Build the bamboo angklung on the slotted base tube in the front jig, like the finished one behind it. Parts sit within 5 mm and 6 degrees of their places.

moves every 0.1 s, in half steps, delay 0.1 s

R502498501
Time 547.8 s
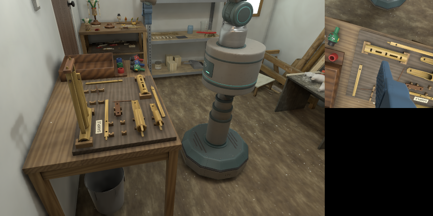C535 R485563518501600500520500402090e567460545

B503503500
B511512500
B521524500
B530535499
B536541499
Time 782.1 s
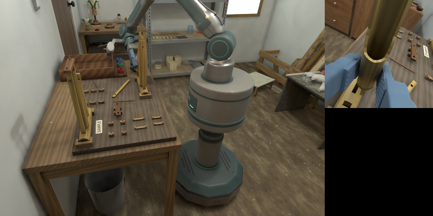C535 R470616509525549416406493467027e510513536

R505500497504512495500
hold
hold
hold
hold
hold
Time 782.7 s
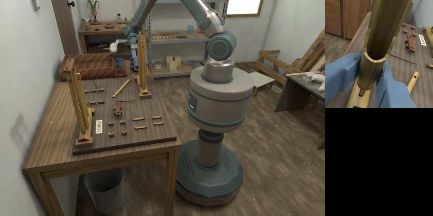C535 R471617509518550415402499478027e513511537

R503498497
R502498494501500498500
hold
R502498499500500500500
hold
hold
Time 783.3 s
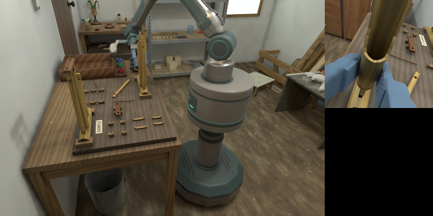C535 R471617509519550415402500478027e512511536

hold
R503502497
R504504495
R504508495498502501500
R503508497
R504508499
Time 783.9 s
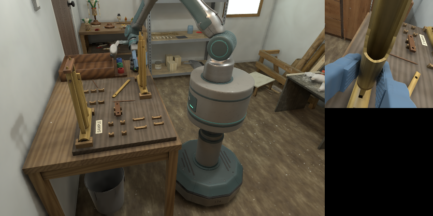C535 R471618508518550415402500479027e512512537

R502508499
R503508497
R502510499
R502510499
R502508499
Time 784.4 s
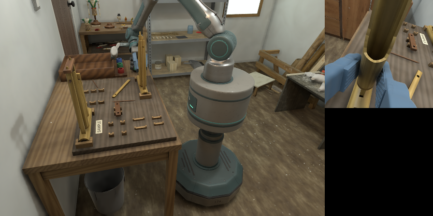C535 R471621508518549415402499479027e511513538

R501508498
R502508499
R502510499
R502510499
R502508499
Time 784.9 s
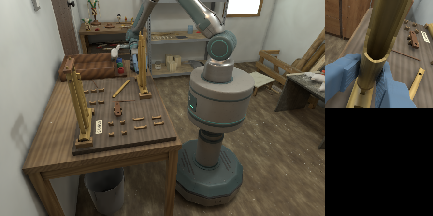C535 R471625508518549415402499479027e509516539

R502508499
R502508499
R502508499
R502508499
R502510499
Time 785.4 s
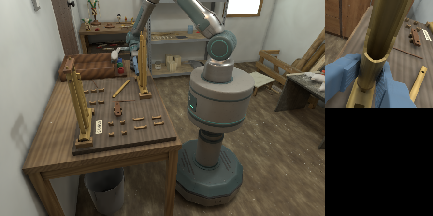C535 R471627508518549415402499479027e508517539

R502498499
hold
hold
hold
hold
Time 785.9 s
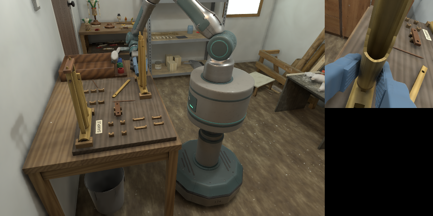C535 R471627508518549415402499479027e508517539

hold
R502496499500500500511
hold
hold
hold
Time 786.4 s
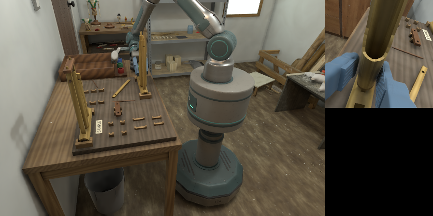C535 R471627508518549415402499479038e508517539

hold
hold
hold
hold
hold
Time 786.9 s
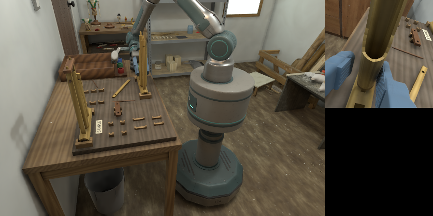C535 R471627508518549415402499479038e508517539

hold
hold
hold
hold
hold
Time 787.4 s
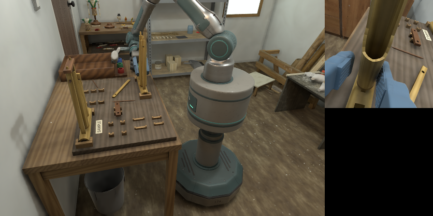C535 R471627508518549415402499479038e508517539

R499498502
R495496509
R492490527
R490486541502500499500
R486486550513500498500
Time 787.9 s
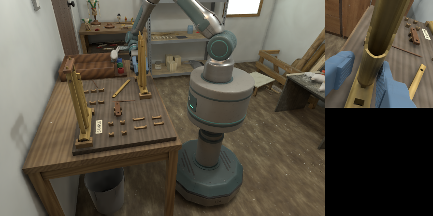C535 R470626510518549415402499479038e508518540

R480490548526500495500
R470498537543500494500
R462506522557500491481
R456510508563502491500
R452510499567504492500
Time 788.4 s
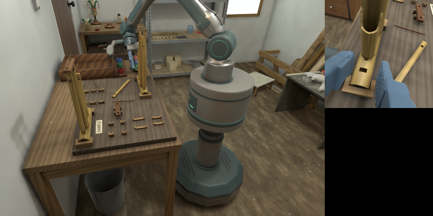C535 R463626521521570432402510480038e510513536

R456512487567508492500
R457510477568510497500
R463512470567512499500
R468508466566514502500
R478510462563514506500
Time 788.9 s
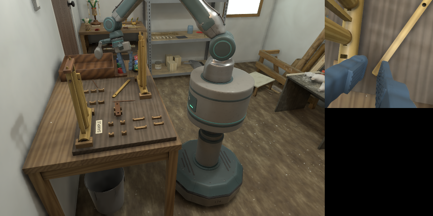C535 R451630517523596486403523501019e509508513

R483508460562514508500
R489508459561514512500
R491508460561514513500
R494508463561514518500
R495508465561514520500
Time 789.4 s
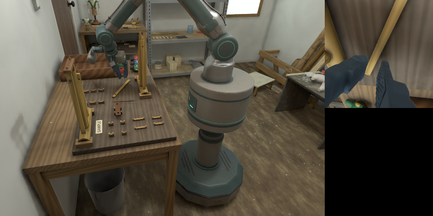C535 R447632507516592536403508522019e506511492

R499510468560514522500
R499510475557512521500
R498508485543508517500
R500504494528504510500
R502500501513502506500
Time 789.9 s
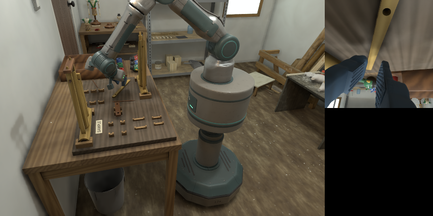C535 R445635501508569572406481529019e502521477

R504500501504502501500
hold
hold
hold
hold
R501496502
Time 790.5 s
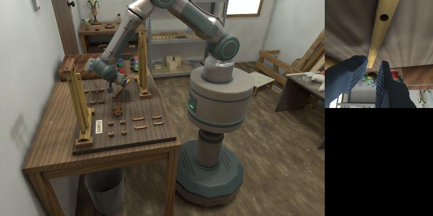C535 R446636501508565576407478529019e500523475

R501496504
hold
hold
hold
R502504501
R502510499500498500500
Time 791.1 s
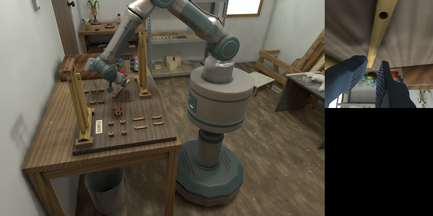C535 R446635501508565575407478529019e500523475

R502516499
R502520499499498502500
R502522499
R504522501
R502516501
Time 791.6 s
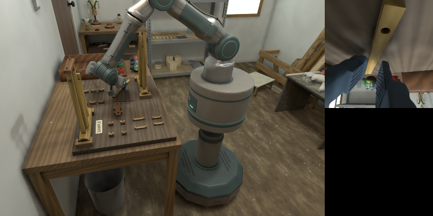C535 R446640501506565576407477527019e499525474

R502510501
hold
hold
hold
R499506502499500502492
hold
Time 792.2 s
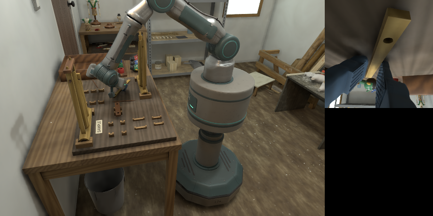C535 R446642501507565576406478527019e498527473

hold
hold
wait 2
R501504502500500500497
R501504502498500499497
R501504502498500501506
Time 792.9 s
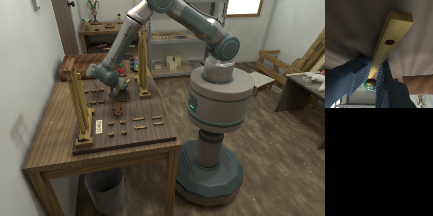C535 R446642500507565576406478527013e498527473

hold
hold
R499496502
R499488502
R501466502496500499500
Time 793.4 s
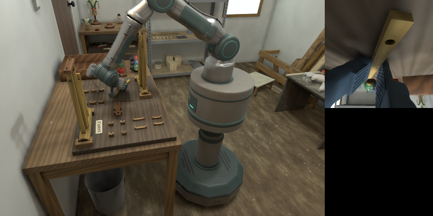C535 R446642500506566575407477527013e498527473

R503444505490498497500
R503434511477496493500
R501436519462494489500
R501440532448492487500
R502444542439492487500
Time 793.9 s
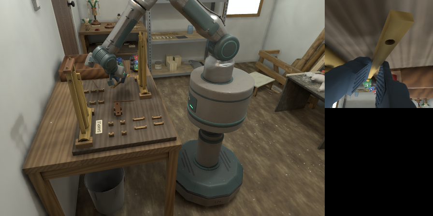C535 R446629503508579561405489528013e508510486

R504446549437492488500
R507448548438490490500
R514448546439488495500
R523450544438490497500
R536452542435490502500
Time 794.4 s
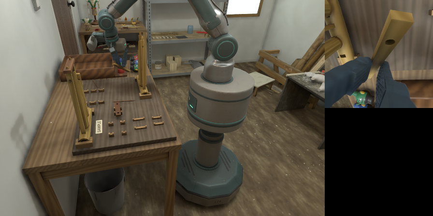C535 R448615515513599511402511519013e520499508

R546454534434492506500
R561460526434492512500
R568470518437492515500
R568486511441494518500
R562500503444496519500
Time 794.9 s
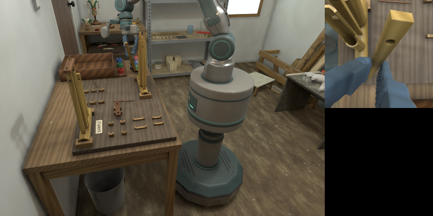C535 R461606523505590456401508506013e532494524

R544506498458496517500
R526506497473496513500
R512504495488498505500
R507500496496500501500
hold
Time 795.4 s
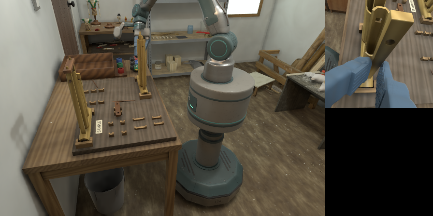C535 R469608523497574433400498503013e532496531

hold
hold
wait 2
R501498496
hold
hold
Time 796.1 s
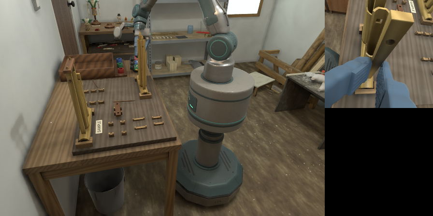C535 R469607522497574433400499503013e532496531

hold
R503498497
R506498495499498502500
R506500493
R506500495498500499500
R503498497498500499500
hold
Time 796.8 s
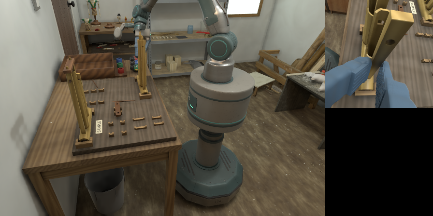C535 R470608522497574432400498502013e532496531

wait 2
R502498499
R502500499
R502502499502502501500
R502504499
R502504499
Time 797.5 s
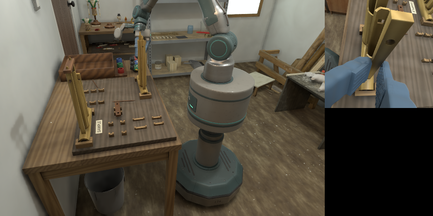C535 R470608522497574432400498503013e532496531

R501504498
R501504498
R502504499
R502506499
R502508499
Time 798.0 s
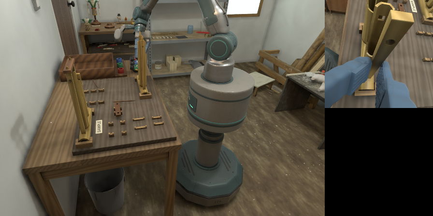C535 R470610522496574433400498503013e531496531

R502508499
R502508499
R502508499
R502510499
R502510499
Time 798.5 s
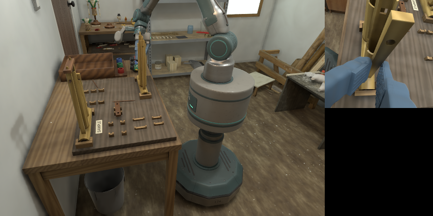C535 R470613522496574432400498503013e529498532

R502510499
R502508499
R502508499
R502510499
R502510499
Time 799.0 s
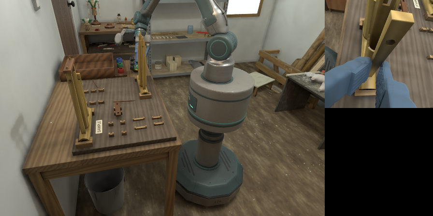C535 R470616522496574433400498503013e528498533

R502498499
hold
hold
hold
hold
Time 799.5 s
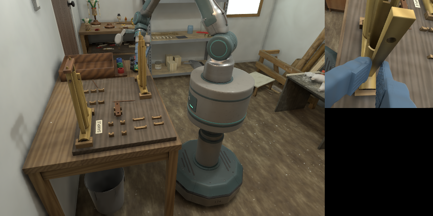C535 R470616522496574433400498503013e528499533

hold
R502496499500500500511
hold
hold
hold
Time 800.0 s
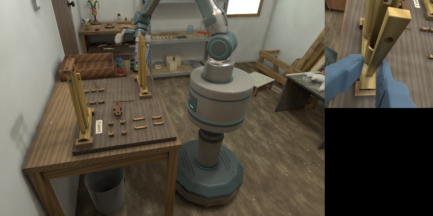C535 R470616522496574433400498503024e528499533

hold
hold
hold
hold
hold
